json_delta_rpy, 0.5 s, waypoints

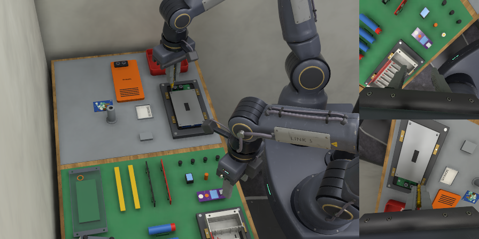R 439 -209 90, 1 0 -100, 83 55 0, 7. L 311 178 121, 0 0 -100, -68 -73 0, 54. Base. Camera 512 827 1069, -7 -67 -74, -100 5 4

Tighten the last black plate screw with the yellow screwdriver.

{"right": {"position": {"x": 1.9, "y": 0.3, "z": -3.6}, "rotation": {"roll": 0.1, "pitch": 0.2, "yaw": -70.2}, "grip": 0.04}, "left": {"position": {"x": 0.2, "y": -0.1, "z": 0.1}}}
